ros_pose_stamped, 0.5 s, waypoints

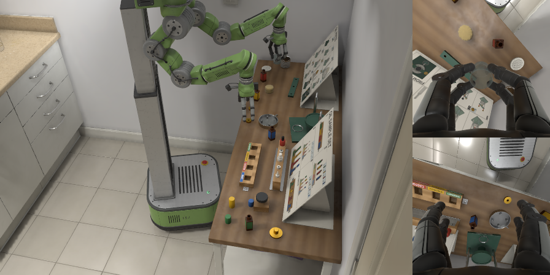R 344 -299 169, 0 0 -100, 0 100 0, 126, tips 18 -74 147, 18 74 147, -18 74 147, -18 -74 147. L 579 125 166, 0 -1 -100, -36 93 -1, 21, tips 19 18 146, 18 -19 146, -18 -19 146, -18 19 146. Base. Camera 102 -1826 1350, 2 75 -66, 99 -8 -6
right_pose: {position: {x: 0.3436, y: -0.2994, z: 0.1693}, orientation: {x: 0.000, y: -1.000, z: 0.002, w: 0.000}}
right_gripper: {position: 0.1261}
right_thumb: {thumb_x: 0.0184, thumb_y: -0.0738, thumb_z: 0.1467}
right_index: {index_x: 0.0184, index_y: 0.0736, index_z: 0.1467}
right_middle: {middle_x: -0.0184, middle_y: 0.0737, middle_z: 0.1467}
right_ring: {ring_x: -0.0184, ring_y: -0.0736, ring_z: 0.1467}
left_pose: {position: {x: 0.5790, y: 0.1254, z: 0.1658}, orientation: {x: -0.182, y: 0.983, z: -0.005, w: 0.002}}
left_gripper: {position: 0.0214}
left_thumb: {thumb_x: 0.0186, thumb_y: 0.0183, thumb_z: 0.1462}
left_index: {index_x: 0.0184, index_y: -0.0191, index_z: 0.1461}
left_middle: {middle_x: -0.0184, middle_y: -0.0188, middle_z: 0.1456}
left_ring: {ring_x: -0.0184, ring_y: 0.0192, ring_z: 0.1458}
base: {forward: 0.0000, left: 0.0000, turn_left: 0.000}

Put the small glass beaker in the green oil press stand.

right_pose: {position: {x: 0.3458, y: -0.3033, z: 0.1672}, orientation: {x: 0.000, y: -1.000, z: 0.001, w: 0.001}}
left_pose: {position: {x: 0.5812, y: 0.1214, z: 0.1649}, orientation: {x: -0.182, y: 0.983, z: -0.003, w: 0.001}}
left_gripper: {position: 0.0061}
left_thumb: {thumb_x: 0.0180, thumb_y: 0.0119, thumb_z: 0.1439}
left_index: {index_x: 0.0184, index_y: -0.0097, index_z: 0.1428}
left_middle: {middle_x: -0.0184, middle_y: -0.0110, middle_z: 0.1428}
left_ring: {ring_x: -0.0184, ring_y: 0.0100, ring_z: 0.1427}
base: {forward: 0.0199, left: -0.0579, turn_left: -0.222}
